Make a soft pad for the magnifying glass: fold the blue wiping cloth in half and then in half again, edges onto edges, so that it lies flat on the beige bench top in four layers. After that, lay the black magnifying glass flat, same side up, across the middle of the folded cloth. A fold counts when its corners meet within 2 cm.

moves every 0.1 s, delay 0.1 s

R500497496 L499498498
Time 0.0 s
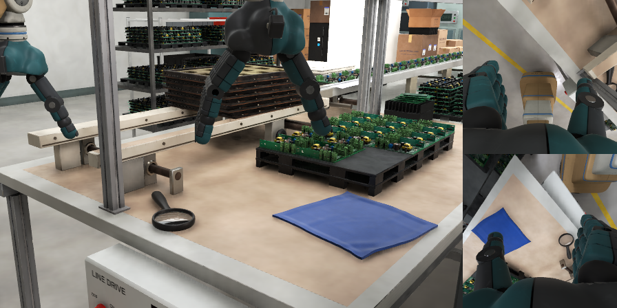C516 R515543433500600500400500493156t500404681i543593684m514593684r486593684l457593684e545450361 L393562494500600500600500508157t500597680i543407683m514407683r486407683l457407683e364510417

R505501499500497500500t500506500i500494500m500494500r500494500l500494500
R512510504501494500500t500511500i500489500m500489500r500489500l500489500
R519521510501490500500t500511500i500489500m500489500r500489500l500489500
R524529515500486500500t500510499i500489500m500489500r500489500l500489500
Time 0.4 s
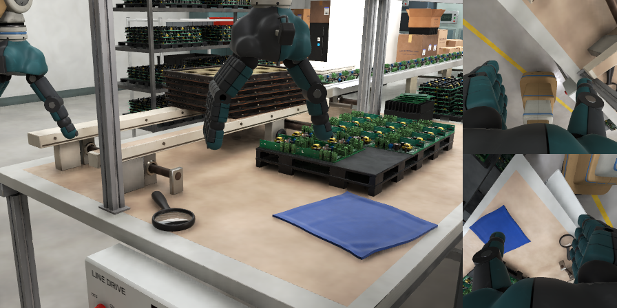C516 R520548436500600500401500484145t500413681i543583684m514583684r486583684l457583684e547467359 L393562494500600500600500508157t500597680i543407683m514407683r486407683l457407683e364509417

R527534517500485500500t500509499i500489500m500489500r500489500l500489500
R527535518501484500500t500510499i500489499m500489499r500489499l500489499
R527535519501484499500t500510499i500490499m500490499r500490499l500490499
R527534519501484499500t500510500i500489500m500489500r500489500l500489500
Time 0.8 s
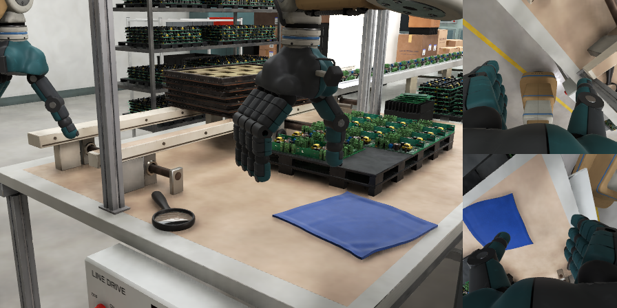C516 R532564444498600499408498461120t500424681i543570683m514570683r486570683l457570683e542495362 L393562495500600500600500508157t500597680i543407683m514407683r486407683l457407683e364510417

R527534519501484499500t500511500i500488500m500488500r500488500l500488500
R527533518501485498500t500511500i500488500m500488500r500488500l500488500
R523528515501487498500t500511500i500488500m500488500r500488500l500488500
R516519510501491499500t500511500i500488500m500488500r500488500l500488500
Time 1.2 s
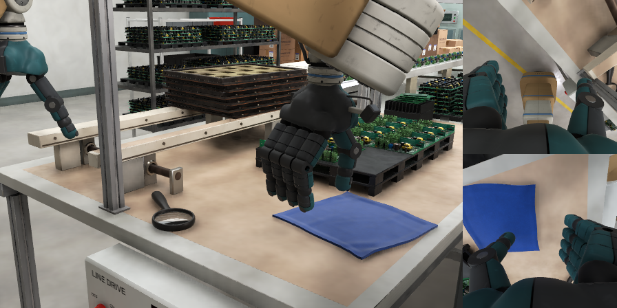C516 R543579452497600498419496442095t500435681i543556683m514556683r486556683l457556683e534508370 L393562495500600500600500508157t500597680i543407683m514407683r486407683l457407683e364510417

R509509505502495498500t500511500i500488500m500488500r500488500l500488500
R503502501502498498500t500511500i500488500m500488500r500488500l500488500
Rt500511500i500488500m500488500r500488500l500488500
Rt500511500i500488500m500488500r500488500l500488500
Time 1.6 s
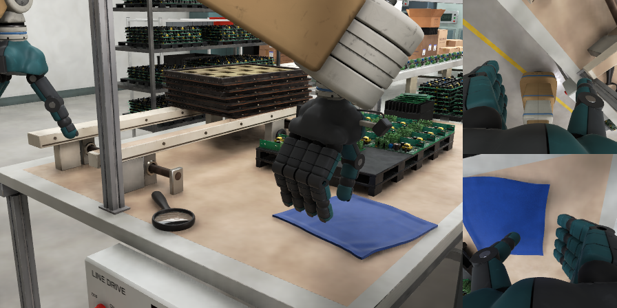C516 R545582454498600499422498438070t500446681i543542684m514542684r486542684l457542684e533510372 L393562494500600500600500508157t500597680i543407683m514407683r486407683l457407683e364510417

Rt500512500i500495500m500495500r500495500l500495500
Rt500512500i500495500m500495500r500495500l500495500
R499497499t500512500i500496500m500496500r500496500l500496500
R499496498t500503499i500497499m500497499r500497499l500497499
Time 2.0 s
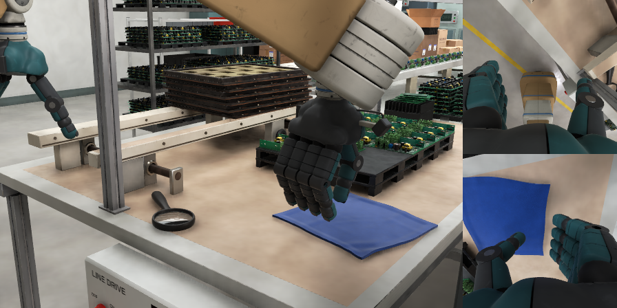C516 R545582454498600499422498438050t500458681i543534684m514534684r486534684l457534684e533510372 L393562495500600500600500508157t500597680i543407683m514407683r486407683l457407683e364510417

R499495498t500502500i500499500m500499500r500499500l500499500
Rt500505500i500499500m500499500r500499500l500499500
Rt500509499i500497500m500497500r500497500l500497500
Rt500501500i500499500m500499500r500499500l500499500
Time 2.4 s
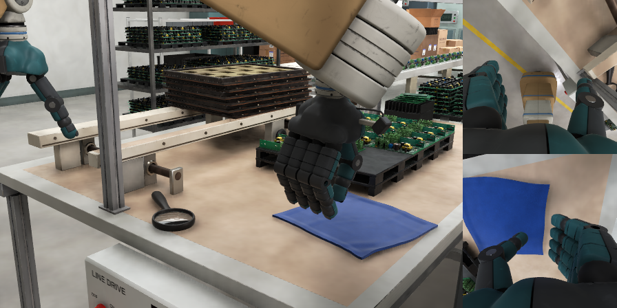C516 R545581454498600499422498438044t500462681i543532683m514532683r486532683l457532683e533510372 L393562495500600500600500508157t500597680i543407683m514407683r486407683l457407683e364510417

Rt500502499
R498505499t500501500i500501500m500501500r500501500l500501500
R496514499500501500500t500501500
R494520499
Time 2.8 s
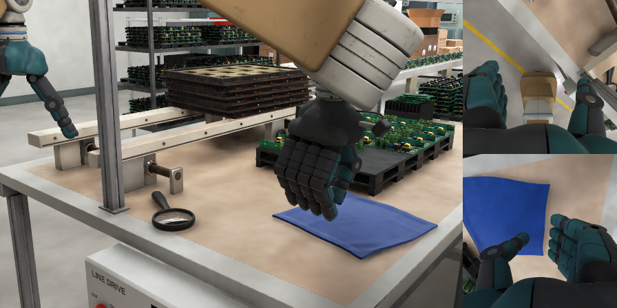C516 R544586454498600499421498439042t500464680i543532683m514532683r486532683l457532683e531512372 L393562495500600500600500508157t500597680i543407683m514407683r486407683l457407683e364510417

R495520499
R496517499
R498512499
R499509498500501499500
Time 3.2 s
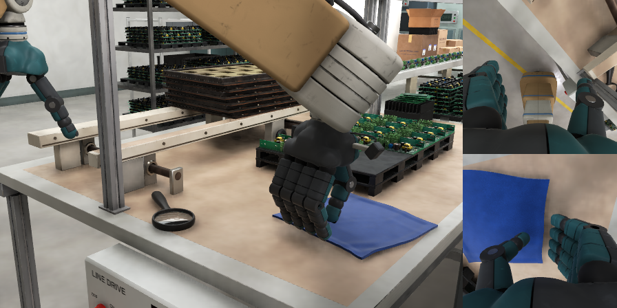C516 R543593454498600499421498439042t500464680i543532683m514532683r486532683l457532683e528517373 L393562495500600500600500508157t500597680i543407683m514407683r486407683l457407683e364510417

R499508498
R499504499
hold
hold
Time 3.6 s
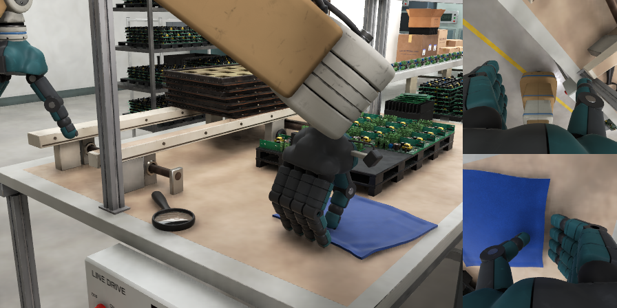C516 R543595454499600499421499439041t500465680i543532683m514532683r486532683l457532683e527518373 L393562494500600500600500508157t500597680i543407683m514407683r486407683l457407683e364510417

R500501499500500501500t500501500i500499500m500499500r500499500l500499500
R501500500t500501500
R502500501t500508498i500496499m500496499r500496499l500496499
Rt500503501i500496500m500496500r500496500l500496500
R501500500t500502501i500496500m500496500r500496500l500496500
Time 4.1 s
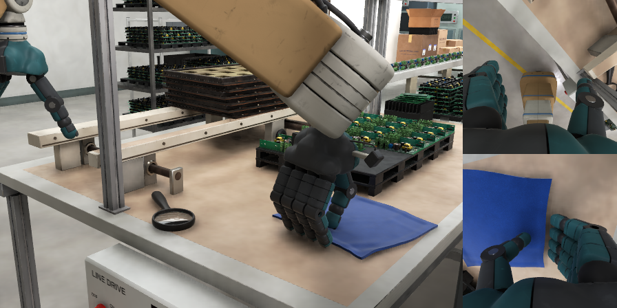C516 R544595455499600499421499439035t500469679i543530683m514530683r486530683l457530683e527518374 L393562495500600500600500508157t500597680i543407683m514407683r486407683l457407683e364509417

R501500500t500502502i500496501m500496501r500496501l500496501
R502500500t500502501i500496500m500496500r500496500l500496500
R502500500t500502501i500495500m500495500r500495500l500495500
R502501500t500503501i500495500m500495500r500495500l500495500
